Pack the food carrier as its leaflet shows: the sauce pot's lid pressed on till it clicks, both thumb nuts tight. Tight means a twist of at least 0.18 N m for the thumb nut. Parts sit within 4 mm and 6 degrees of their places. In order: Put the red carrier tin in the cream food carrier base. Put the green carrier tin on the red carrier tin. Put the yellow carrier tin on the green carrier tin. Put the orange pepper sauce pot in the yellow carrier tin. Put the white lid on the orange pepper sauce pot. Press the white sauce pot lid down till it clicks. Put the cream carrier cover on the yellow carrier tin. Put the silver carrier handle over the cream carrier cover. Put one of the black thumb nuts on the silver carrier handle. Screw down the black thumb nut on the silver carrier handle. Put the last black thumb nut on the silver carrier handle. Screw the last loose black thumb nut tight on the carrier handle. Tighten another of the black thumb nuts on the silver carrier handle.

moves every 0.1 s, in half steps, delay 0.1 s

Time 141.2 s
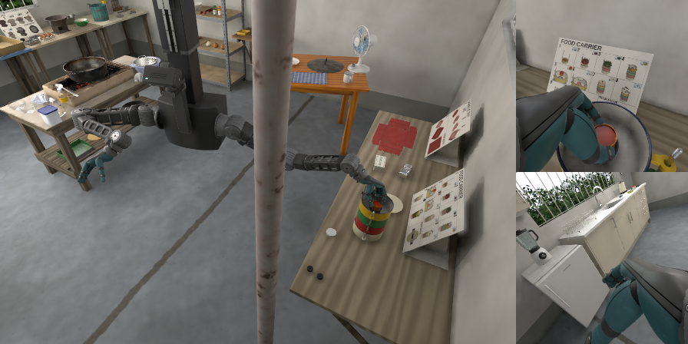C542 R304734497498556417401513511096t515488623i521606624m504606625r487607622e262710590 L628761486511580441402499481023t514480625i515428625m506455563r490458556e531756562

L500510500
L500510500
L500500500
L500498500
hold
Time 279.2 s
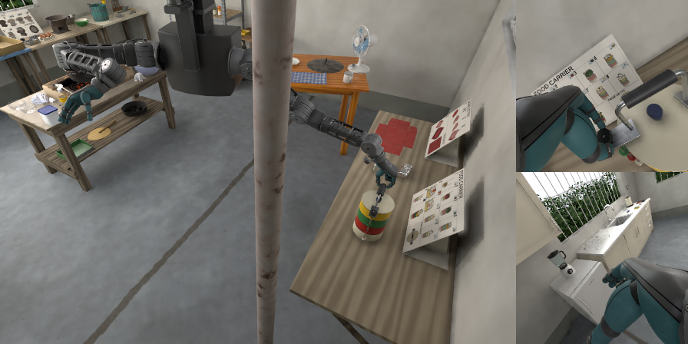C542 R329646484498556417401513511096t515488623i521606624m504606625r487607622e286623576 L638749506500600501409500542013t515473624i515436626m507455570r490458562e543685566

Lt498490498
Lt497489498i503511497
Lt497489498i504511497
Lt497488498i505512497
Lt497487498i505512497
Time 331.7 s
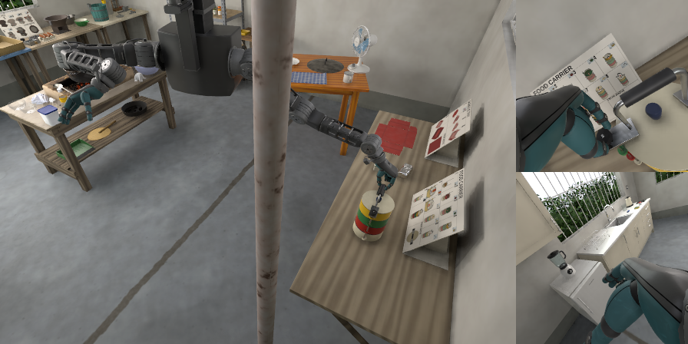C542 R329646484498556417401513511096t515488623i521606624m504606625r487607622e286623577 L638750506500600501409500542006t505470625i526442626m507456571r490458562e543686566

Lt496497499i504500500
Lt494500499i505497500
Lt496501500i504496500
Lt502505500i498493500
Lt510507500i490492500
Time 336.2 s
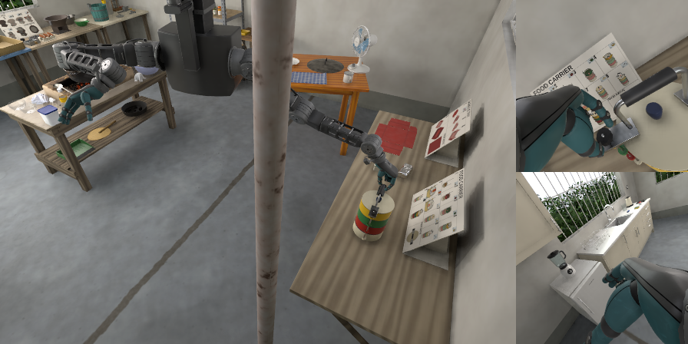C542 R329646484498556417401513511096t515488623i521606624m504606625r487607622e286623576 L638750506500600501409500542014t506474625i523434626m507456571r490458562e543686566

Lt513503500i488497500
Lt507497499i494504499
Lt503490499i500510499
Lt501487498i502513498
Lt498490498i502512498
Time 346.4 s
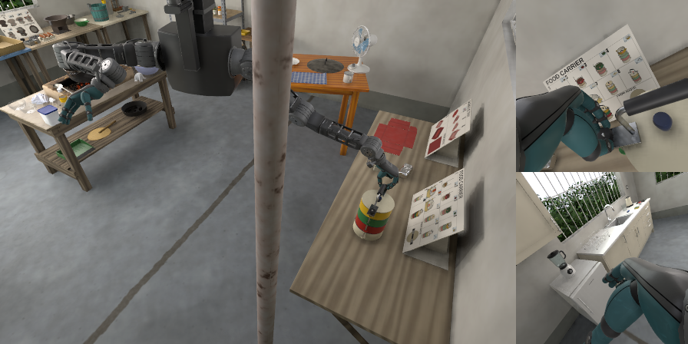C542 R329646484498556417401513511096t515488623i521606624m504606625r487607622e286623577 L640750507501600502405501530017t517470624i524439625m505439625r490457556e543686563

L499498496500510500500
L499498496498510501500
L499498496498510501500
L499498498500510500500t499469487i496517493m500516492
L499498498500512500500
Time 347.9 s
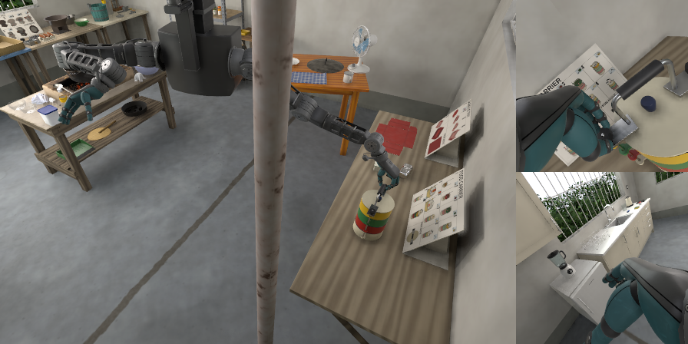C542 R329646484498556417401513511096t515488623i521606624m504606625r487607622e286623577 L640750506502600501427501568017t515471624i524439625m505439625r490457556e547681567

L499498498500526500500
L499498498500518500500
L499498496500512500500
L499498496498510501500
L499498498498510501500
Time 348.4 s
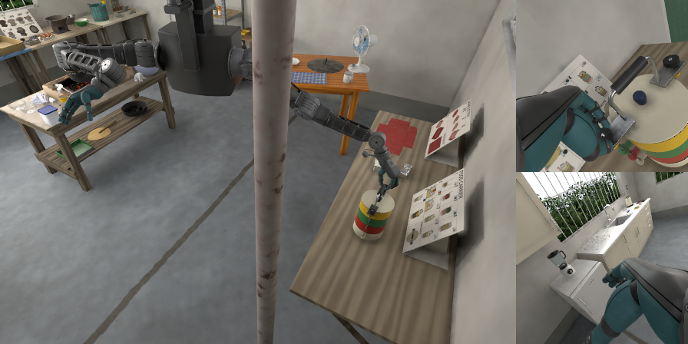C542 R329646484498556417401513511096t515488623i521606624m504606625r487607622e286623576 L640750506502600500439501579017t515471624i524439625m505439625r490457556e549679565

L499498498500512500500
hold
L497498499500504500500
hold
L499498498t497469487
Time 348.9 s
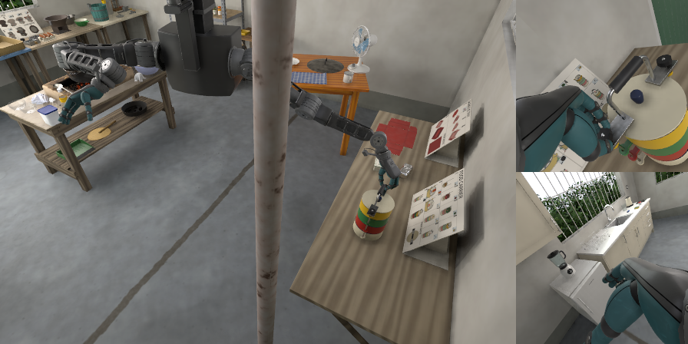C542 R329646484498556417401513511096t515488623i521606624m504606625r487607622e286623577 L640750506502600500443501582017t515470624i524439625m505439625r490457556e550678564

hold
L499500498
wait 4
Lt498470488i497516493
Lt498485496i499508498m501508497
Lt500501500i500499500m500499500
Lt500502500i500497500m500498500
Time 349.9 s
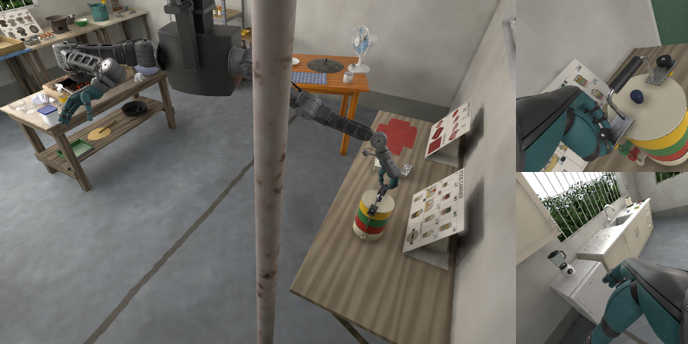C542 R329646484498556417401513511096t515488623i521606624m504606625r487607622e286623576 L640750506502600500443501582019t515472624i524439626m505438625r490457556e550678564

Lt500503500i500496500m499496500
Lt500510500i500488500m500488500r500501503
Lt500510500m501488500r500501505
Lt500505500m502493500r500501505
Lr500501505
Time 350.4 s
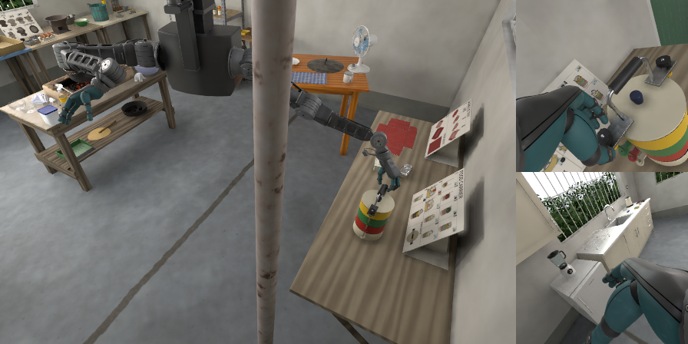C542 R329646484498556417401513511096t515488623i521606624m504606625r487607622e286623577 L640750506502600500444501583042t515482624i524426625m506425625r490458561e550678564

Lt500498500r500501505
L501500502r500501504
L501486502r500501502
L500464500
L500450500
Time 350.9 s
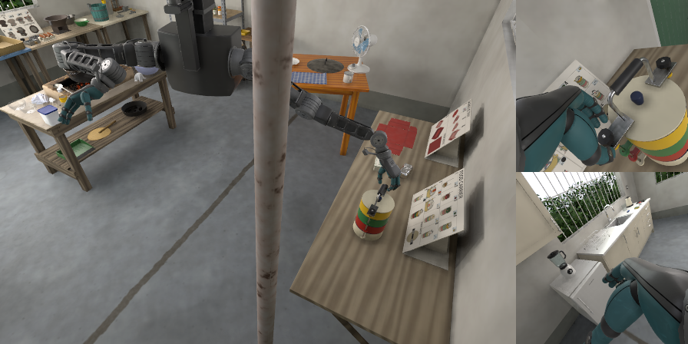C542 R329646484498556417401513511096t515488623i521606624m504606625r487607622e286623577 L640747506502600500443501582040t515481624i524426625m506425625r490460566e550678566

L497448499
L498462501
L500484500
hold
hold
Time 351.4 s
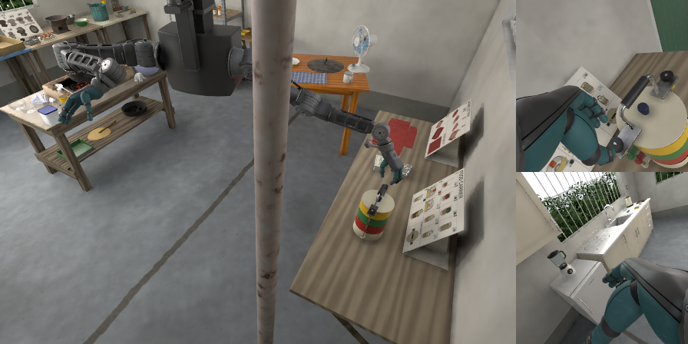C542 R329646484498556417401513511096t515488623i521606624m504606625r487607622e286623577 L640739506502600500443501582040t515481624i524426625m506425625r490460566e550677570

L500496500t500499500i500501500m500501500
L497476499500498500500t500496500i500502500m500502500
L497452499500496500500t501488498i499506499m500506499r500500498
L499426496501494502500t500495499i499503499m500502499r500499500
L495410491501494502500t500503500i500499500m500499500r500500501
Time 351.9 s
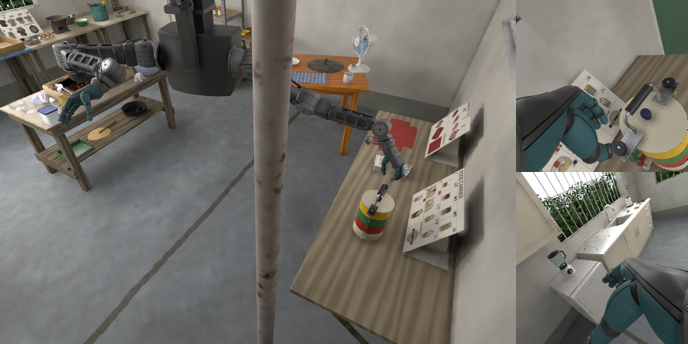C542 R329646484498556417401513511096t515488623i521606624m504606625r487607622e286623577 L639730506502600500441501581027t516472623i523431625m506430624r490460565e551676573

L483408474501492502500m500498501
L469424457501490502500
L458448436501490502500
L449472422501490502500
L445490417501490502500
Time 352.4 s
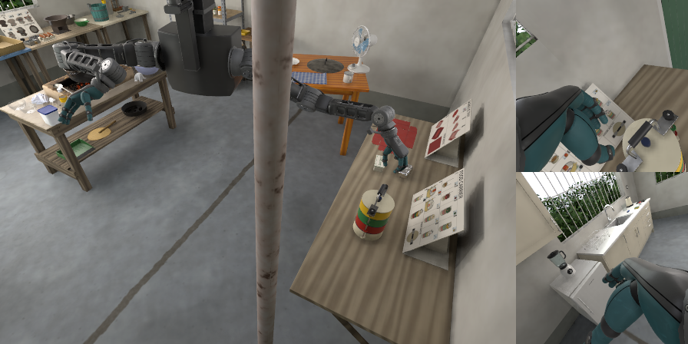C542 R329646484498556417401513511096t515488623i521606624m504606625r487607622e286623576 L629712491501600501433500575036t515478624i524428625m506428625r490460566e552675573

L445498415501492502500
L445504415501492502500
L446508419501492502500
L455522433500494500500
L467538452500496500500e496504476
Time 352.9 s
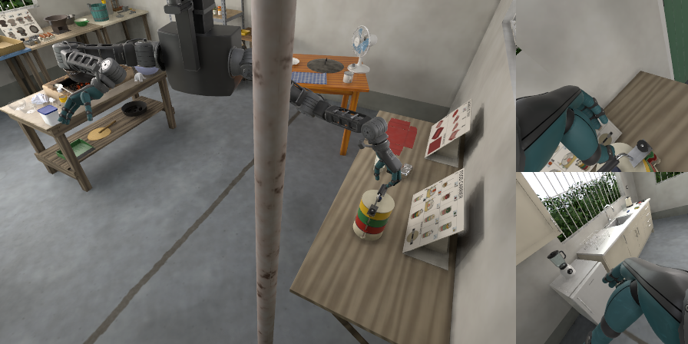C542 R329646484498556417401513511096t515488623i521606624m504606625r487607622e286623576 L616716470500600502428499570036t515478624i524428625m506428625r490460566e551676563

L484550476
L496546493
L500530500
hold
hold
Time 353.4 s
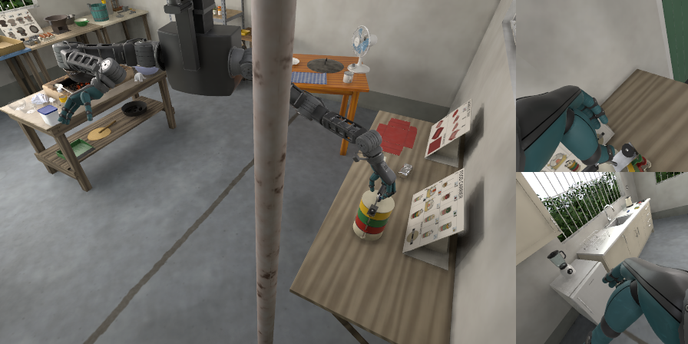C542 R329646484498556417401513511096t515488623i521606624m504606625r487607622e286622576 L615724468500600502428498569036t515478624i524428625m506428625r490460566e550677561

hold
hold
R500508500e500510500 L500508500e501510502
R500524500e500524500 L500524500e501524502
R500540500e500538500 L500540500e500538500
R500550500e500546500 L500550500e498544501
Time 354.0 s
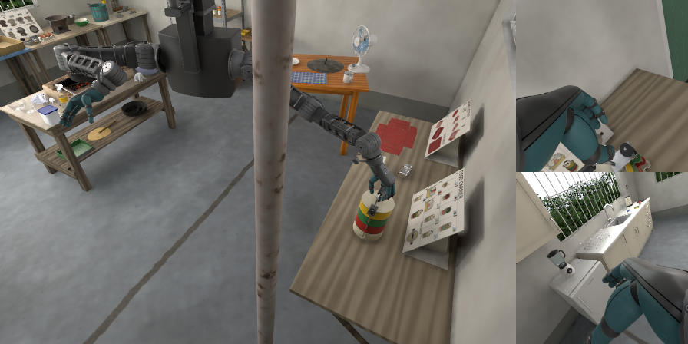C542 R329651484498556417401513511096t515488623i521606624m504606625r487607622e286627577 L615728468500600502428499570036t515478624i524428625m506428625r490460566e550682561

R500552500e500548500 L500552500e498546501
R500546500e500544500 L500546500e498544501
R500542500e500542500 L500542500e500542500
R500542500e500542500 L500540500e500542500
R500542500e500542500 L500542500e500542500
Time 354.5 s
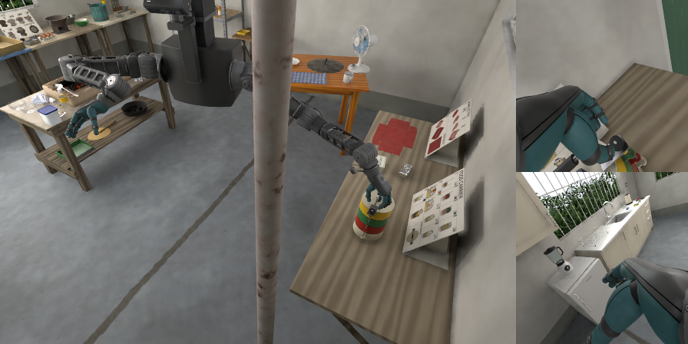C542 R329663484498556417401513511096t515488623i521606624m504606625r487607622e286639576 L615741468500600502428499570036t515478624i524428625m506428625r490460566e550694561

R500536500e500540500 L500534500e501540502
R500520500e500530500 L500520500e503530501
hold
hold
hold
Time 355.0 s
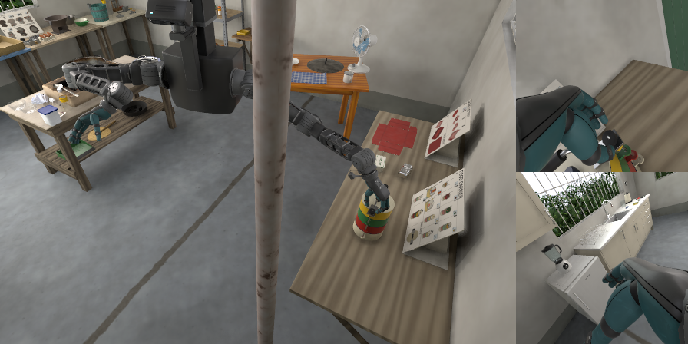C542 R329668484498556417401513511096t515488623i521606624m504606625r487607622e286645576 L615746468500600502428499570036t515478624i524428625m506428625r490460566e550700561

hold
hold
L500512500498498501500
L502522499
L502526499
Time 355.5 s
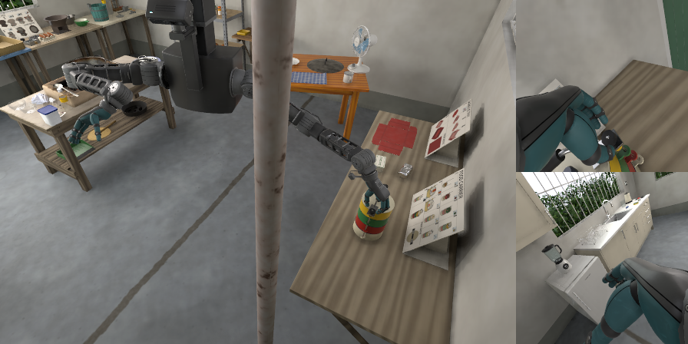C542 R329668484498556417401513511096t515488623i521606624m504606625r487607622e286645576 L615748468499600501427499569036t515478624i524428625m506428625r490460566e550701561

L502520499
L500512500
hold
L500500500
hold
Lt500496500i500504500m500505500
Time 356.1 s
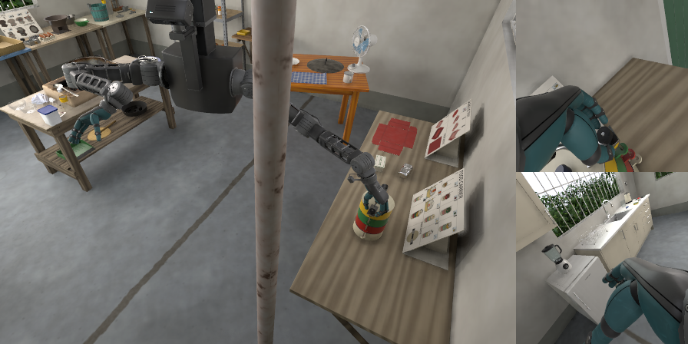C542 R329668484498556417401513511096t515488623i521606624m504606625r487607622e286645576 L615751468499600501428499569035t515478624i524428625m506428625r490460566e549701560

hold
Lt500496500i500504500m500505499
Lt500497500i500504500m500505499
Lt500497500i500504500m500505500
Lt500497500i500504500
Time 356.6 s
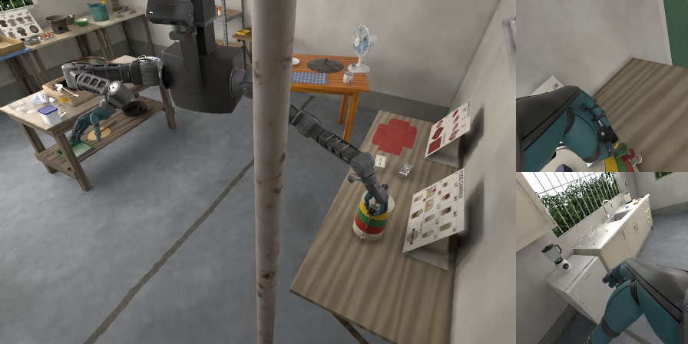C542 R329668484498556417401513511096t515488623i521606624m504606625r487607622e286645576 L615751468499600501428499569023t515473624i524435625m506436626r490460566e549701560

Lt500497500i500504500m500499500
Lt499500500i499500500m500501500
Lt501488497i499505498m500507497r500500498
Lt502477492i498511496m499513495r500500497
Lt502477492i499512496r500500497
Lt503477492m500512495r500500497
Lt503476492i498512497m500513495r500500497
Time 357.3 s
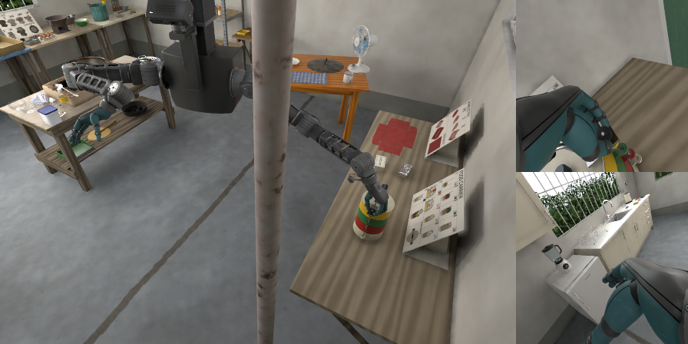C542 R329668484498556417401513511096t515488623i521606624m504606625r487607622e286645576 L615751468499600501428499569018t515470624i524437625m506437625r490460562e549701560

Lt504473490i498514496m500515494r500500497
Lr500500497
L500500500500502500500r500499497
L500500500500512500500
L500500500500522500500t503477492i497510496m499512495r500499498
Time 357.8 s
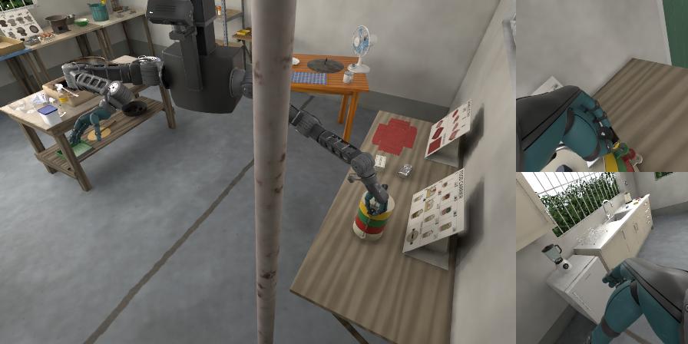C542 R329668484498556417401513511096t515488623i521606624m504606625r487607622e286645576 L615751468499600501432499573018t516471624i525438625m507438625r490459558e550701561

L499500498501528497500r500499498
L497500499499532498500t501477492m499511495
L499500498500532500500r500499499
L500500500500530500500
L499500498500530500500
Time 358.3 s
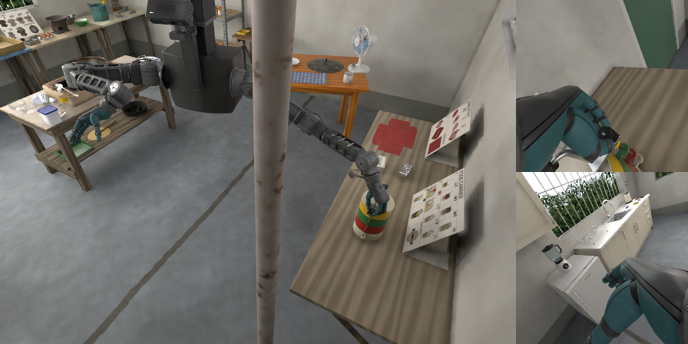C542 R329668484498556417401513511096t515488623i521606624m504606625r487607622e286645576 L615751468500600501455499589018t518470624i524437625m506439625r490457556e552698561

L499500498500532500500t499476491i498512496
L499500498500532500500t498477492i498511497m500510496
L499500498500530500500
L499500498500530500500
L499500498500530500500t498474490i499513495m500511495
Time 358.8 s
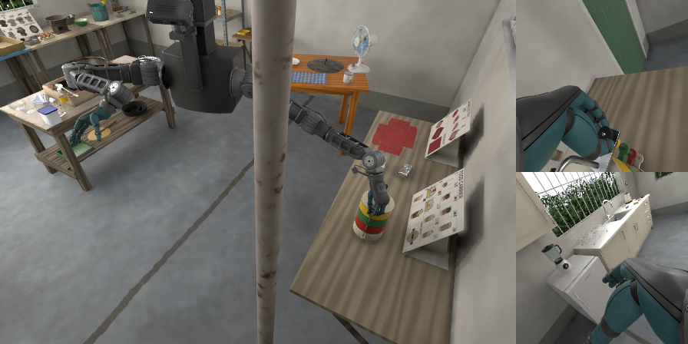C542 R329668484498556417401513511096t515488623i521606624m504606625r487607622e286645576 L615751468500600501479499598018t518471624i523437625m506439625r490457556e553695557

L500500500500532500500t498471488i498514495m500513494
L500500500500530500500t499468486i498516494m500514493
L500500500500518500500
Lt498468486
Li497515494
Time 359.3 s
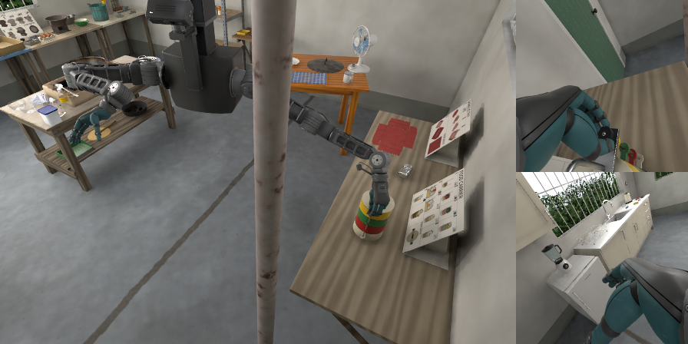C542 R329668484498556417401513511096t515488623i521606624m504606625r487607622e286645576 L615751468500600501499499600017t518470624i524438625m507439625r490457556e555693553

hold
Lt498475491i498511496m499511495
Lt499491498i500504499m500504499
Lt500501500i500499500m500499500
Lt500503500i500497500m500497500
Lt500504500i500495500m500495500
Lt498505500i500494500m500493500r500502504
Lt498503500i500496500r500503506
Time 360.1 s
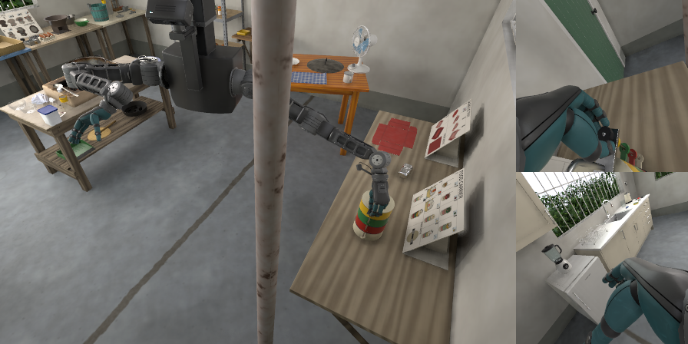C542 R329668484498556417401513511096t515488623i521606624m504606625r487607622e286645576 L615751468500600501499499600026t518475624i524433625m506434625r490457556e555693553

Lt498501500r500502508
L500500500500494500500
L497502499500464500500r500500504e481534519
L498502501500430500500e463560527
L496502501500412500500
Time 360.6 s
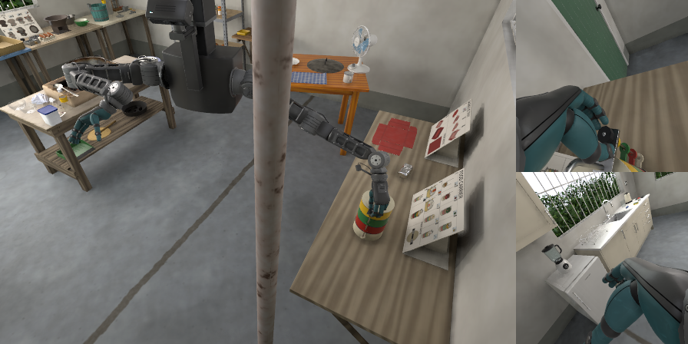C542 R329668484498556417401513511096t515488623i521606624m504606625r487607622e286645576 L615751468500600502473499596032t516477624i524430625m506430625r490460565e551699556

L500498500500410500500
L501496497498422501500
L499498498498454501500
L499500498
hold
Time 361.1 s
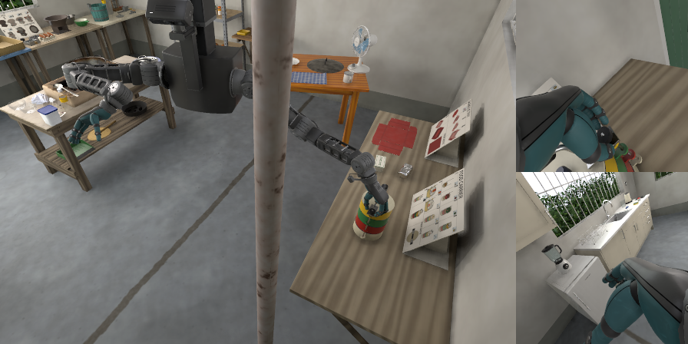C542 R329668484498556417401513511096t515488623i521606624m504606625r487607622e286645576 L615751468500600501427499569032t516477624i524430625m506430625r490460566e546705558

hold
L500500500500500500500t499495500i499504500m500505500
hold
Lt500495500i500504500m500505500
Lt500501500i500504500m500505500
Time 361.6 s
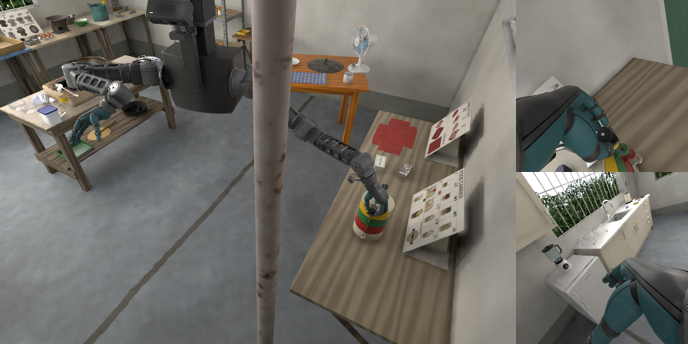C542 R329668484498556417401513511096t515488623i521606624m504606625r487607622e286645576 L615751468500600501427499569024t515473624i523433625m506434625r490460566e546705558

Lt500501500i500504500m500505500
Li500504500m500500499
Lt500497499i500501500m500502499
Lt501483496i499506498m499508497r500499498
Lt503474491i498511496m499513495r500500497
Lr500500497
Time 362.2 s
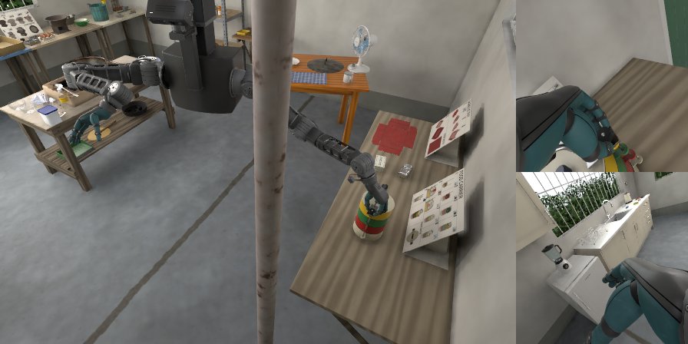C542 R329668484498556417401513511096t515488623i521606624m504606625r487607622e286645576 L615751468500600501427499569019t515471624i524437625m506437625r490460564e546705558

Lt503475491i498512496m500513494r500500497
L500500500t503472489i498514495m500515493r500500497
Lt504469487i498516494m499517492r500500497
Lt504471489i497514495m499516493r500499497
Lt503477492i497511496m500513494r500499497
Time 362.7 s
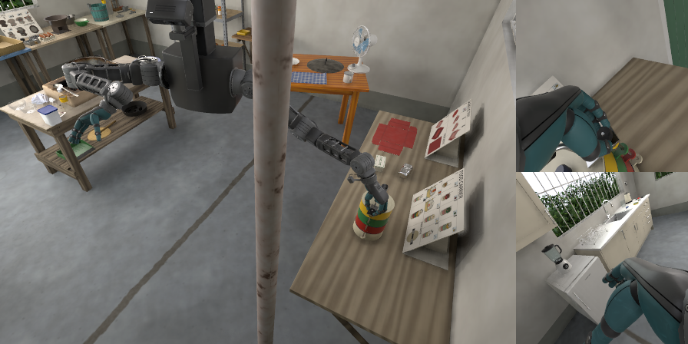C542 R329668484498556417401513511096t515488623i521606624m504606625r487607622e286645576 L615751468500600501428499569017t515470624i524438625m505438625r490459559e546705558

Lt503476491
L500500500500502500500t504472489i498513495m499515493r500499498
L500500500500514500500t504469487i498515494m499517492
L500500500500524500500t503477492i498511497m500513495r500499499
L500500500500530500500r500499499
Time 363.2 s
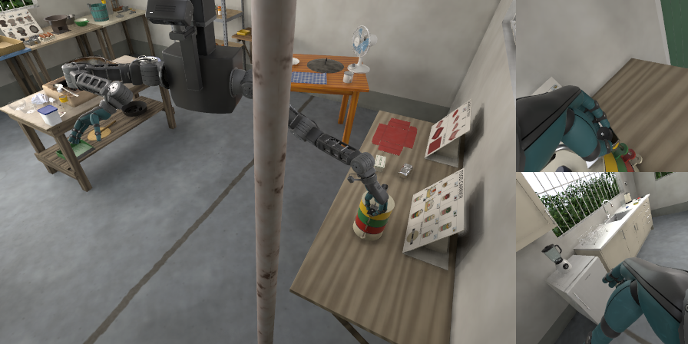C542 R329668484498556417401513511096t515488623i521606624m504606625r487607622e286645576 L615751468500600501432499574017t515470624i524438625m506438625r490458556e547704558

L497500499500532500500t501477492i498511496
L497500499500530500500
L497500499500530500500t499475491i498513495m499513494
L497500499500532500500t499472489i498514495m499514493
L497500499500532500500t499469487i497515494m499515492
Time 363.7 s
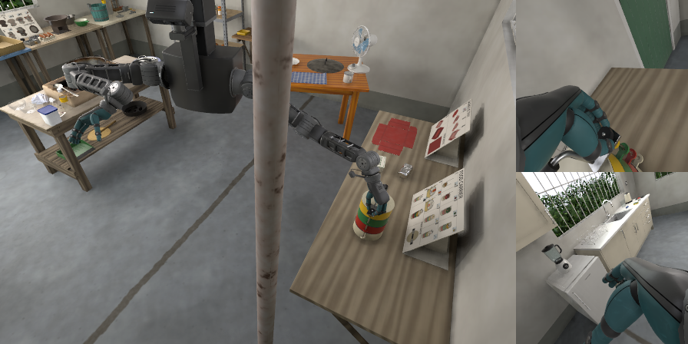C542 R329668484498556417401513511096t515488623i521606624m504606625r487607622e286645576 L615751468500600501456499590017t518471624i524438625m506439625r490457555e549701558

L497500499500530500500t499467486i497516494m499516492
L497498499500528500500
L500498500500522500500t499468486
L500498500500516500500
L500498500500512500500
